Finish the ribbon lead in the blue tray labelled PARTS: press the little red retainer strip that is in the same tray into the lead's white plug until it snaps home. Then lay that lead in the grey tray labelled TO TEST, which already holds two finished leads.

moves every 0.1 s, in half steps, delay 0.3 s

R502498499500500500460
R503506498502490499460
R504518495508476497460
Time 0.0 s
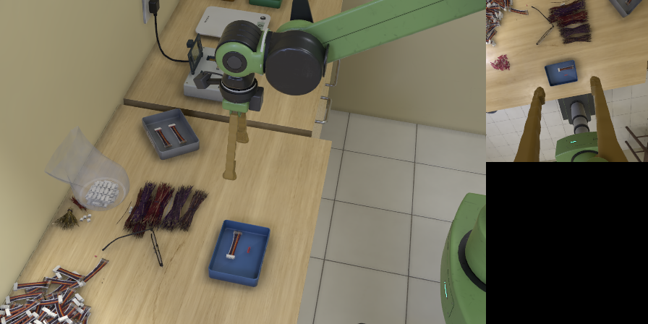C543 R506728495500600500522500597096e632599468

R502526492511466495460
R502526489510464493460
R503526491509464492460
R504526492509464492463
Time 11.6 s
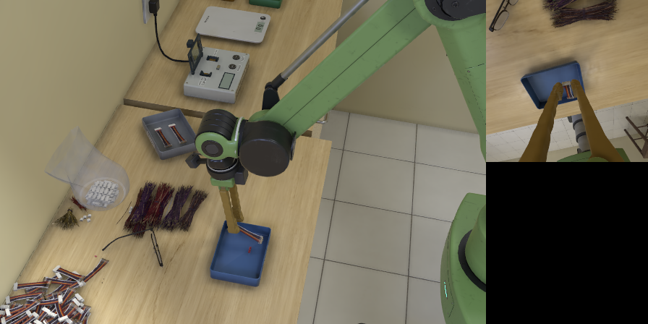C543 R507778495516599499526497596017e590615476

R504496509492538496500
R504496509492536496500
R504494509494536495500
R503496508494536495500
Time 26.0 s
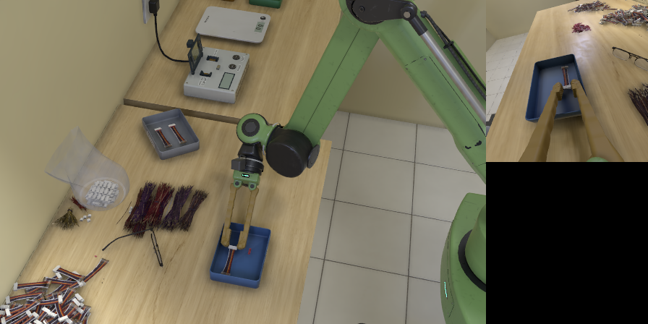C543 R506790490482557420402500522018e572639512

hold
hold
R502498499
hold
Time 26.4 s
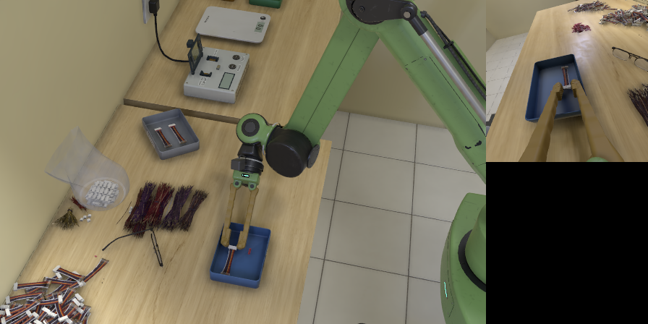C543 R506790490482557420402500522018e572639512

hold
R500498500500500500510
R500498500500500500509
hold
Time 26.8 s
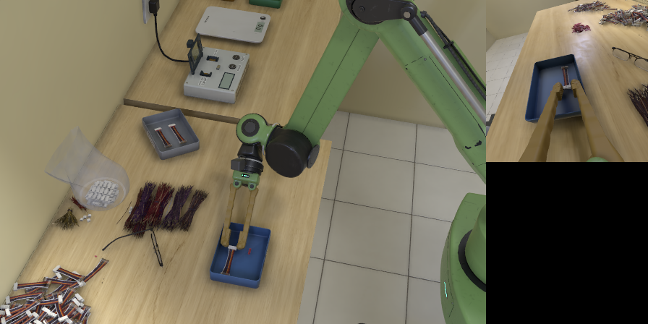C543 R506790490482557420402500522018e572639512

hold
hold
hold
hold
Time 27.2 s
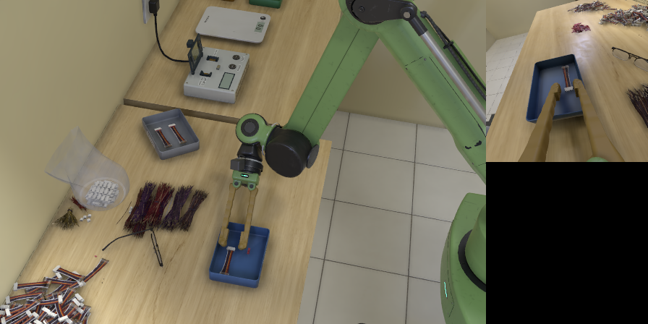C543 R505790490482557420402500522027e572640512

hold
hold
hold
R504488499514508495500
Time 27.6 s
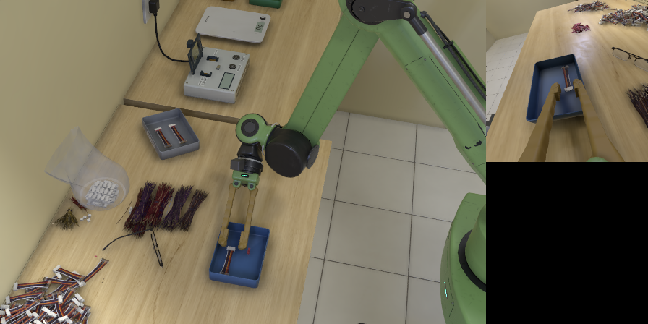C543 R505790490482557420402500522027e572639512

R504480499525516490500
R508474497531520489500
R504478502531522489500
R506478501528524488500
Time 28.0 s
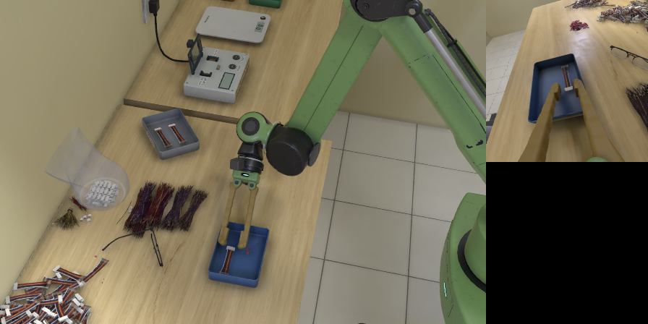C543 R506789490481562424403501526027e573637510

R507482500524526486492
R506490501519528482500
R507494500514528481500
R507498500510528479500
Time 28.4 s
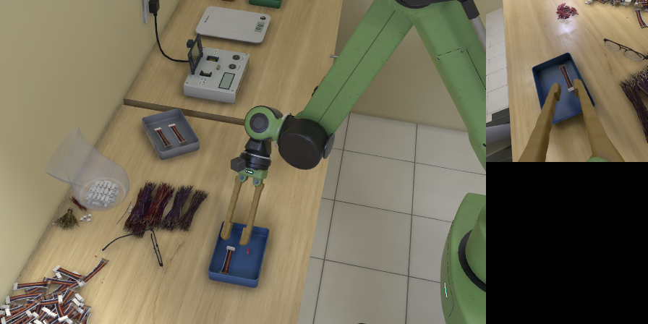C543 R507784490477579443409503542027e584623499

R509500499508530480500
R509502499508532480500
R510500500508530480500
R508500502508530480500
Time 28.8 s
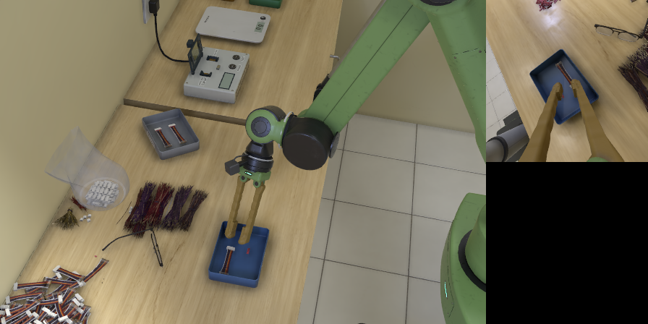C543 R508784490479587455421512560019e590617491

R509502499508532480500
R509502499509532482500
R510500500510532483500
R510500500510532483500
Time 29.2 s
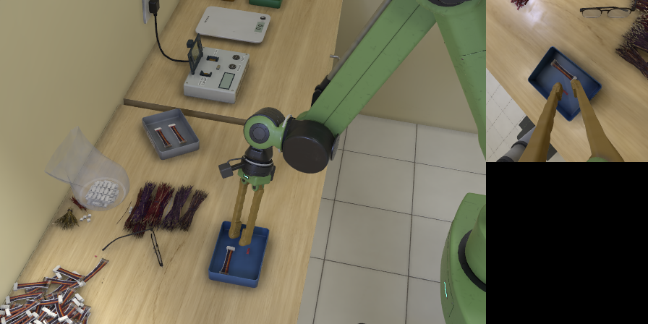C543 R509784490483592465439518578019e592615487

R507500500512534485500
R507502500512534485500
R510500500512534485500
R510500500511534488500
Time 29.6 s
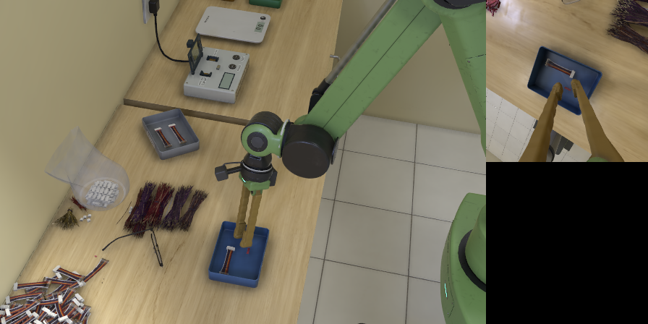C543 R511785490488596476463518591019e593614483

R509500499512532489500
R509500499512532489500
R509502499514534488500
R510504500513534491500
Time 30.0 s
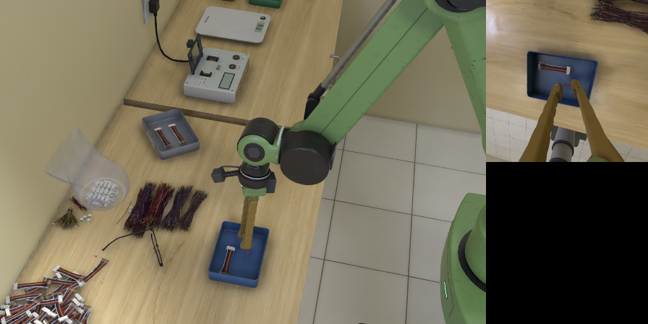C543 R513785490493599486489513599019e593613479

R507506500513532494500
R506512501509520496500
R504520499503508498500
hold
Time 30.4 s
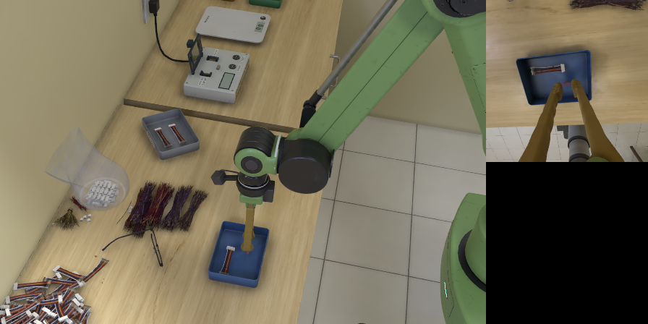C543 R514787490498600497514503599019e592613476

R500502500500500500500
R502498499
hold
hold
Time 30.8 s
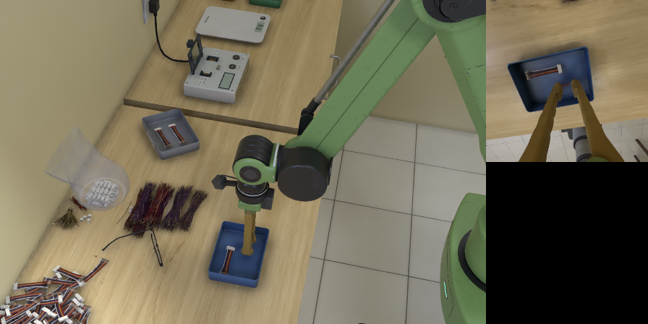C543 R515790490500600500521500598019e589615476

hold
hold
R501500497500498500493
R499502496
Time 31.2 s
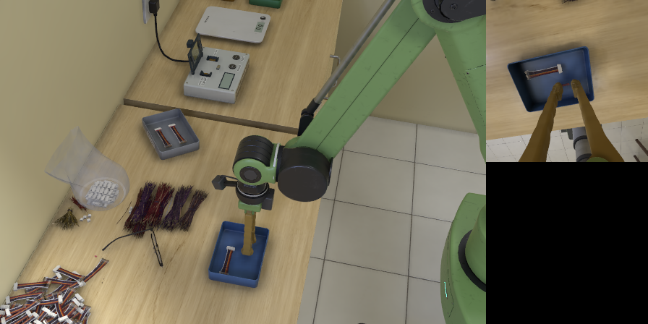C543 R515790490500600500521500598019e589615476

R499504496
R501504497
hold
hold
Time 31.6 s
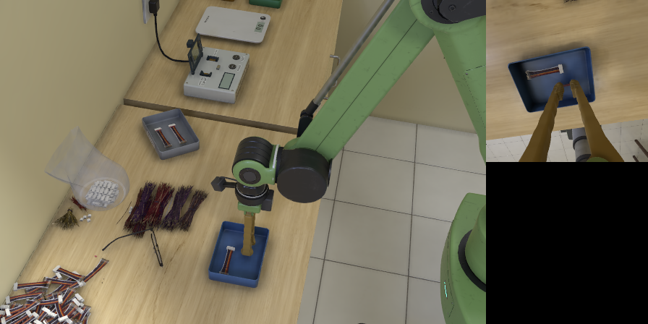C543 R514790489500600500520500598012e588615475

hold
hold
hold
R502500499
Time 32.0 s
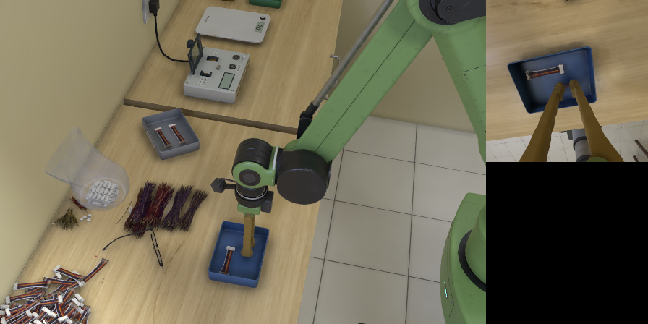C543 R514791489500600500520500598012e588616475

hold
R502500499
R500502500
R500502500
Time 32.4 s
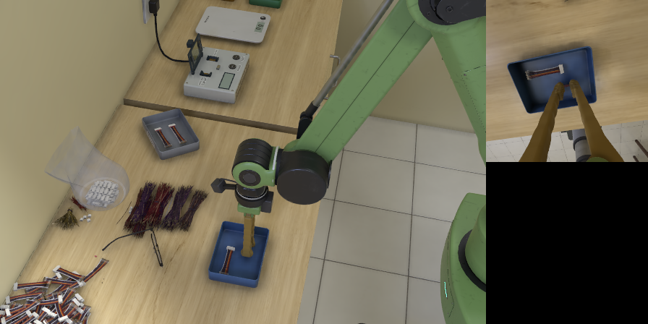C543 R514791489500600500520500598012e587616475

hold
R503500501
R503502501
R502498499
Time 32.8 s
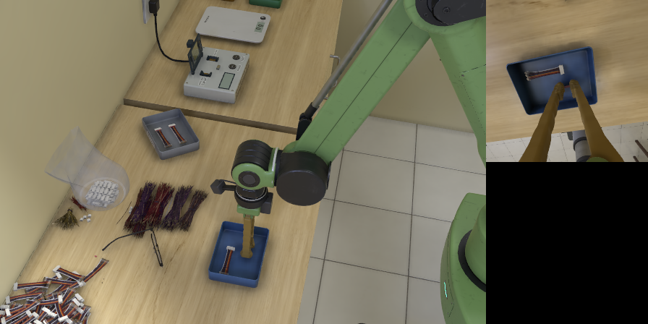C543 R514792489500600500520500598012e587617476

hold
hold
hold
hold
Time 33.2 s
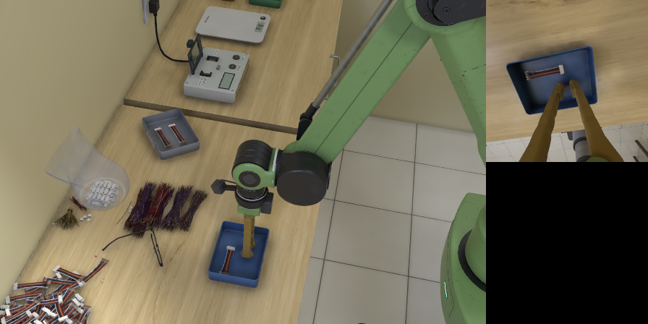C543 R514792489500600500520500598012e587616476

hold
R501500502
hold
hold
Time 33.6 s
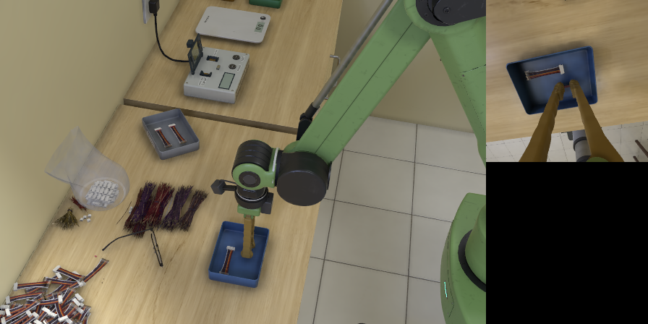C543 R514792489500600500520500598012e587616476

hold
R502500499
R502498499500498500500
R502492499500494500500
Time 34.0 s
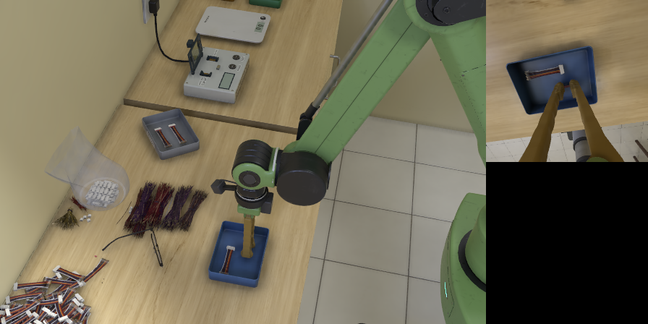C543 R514792489500600500520500598012e587617476

R502482499500490500500
R502474499500478500500
R500470500500466500500
R500472500500462500500
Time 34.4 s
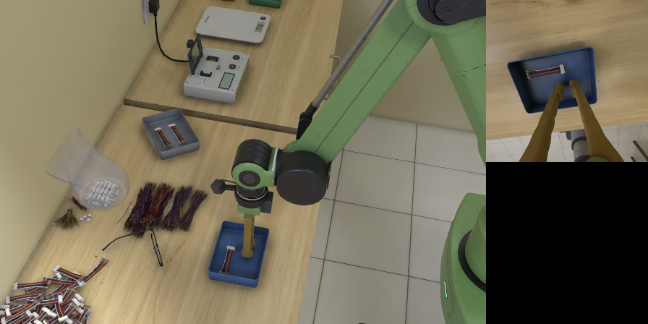C543 R514792489500600500518500598012e587616475

R500474500500462500500
R496478501501462502500
R491484501501462502500
R487490502500462500500
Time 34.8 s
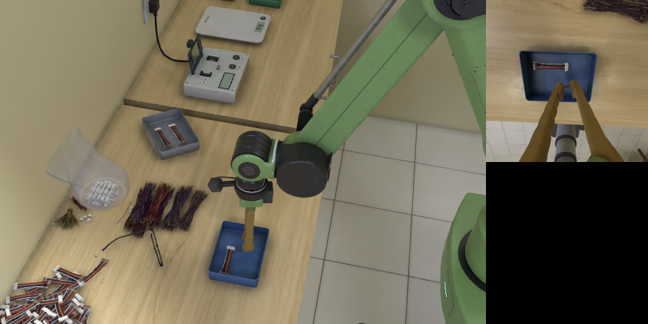C543 R514786489500600500493500600012e592613475

R484494501500462500500
R482498502500460500500
R482498502498460501500
R482498502498462501500
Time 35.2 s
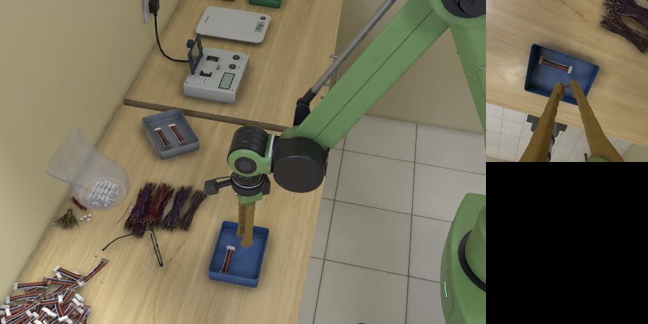C543 R512783489500600500468500595012e594612474

R482498502500462500500
R481498501500462500500
R481498501501462502500
R482498502501462502500
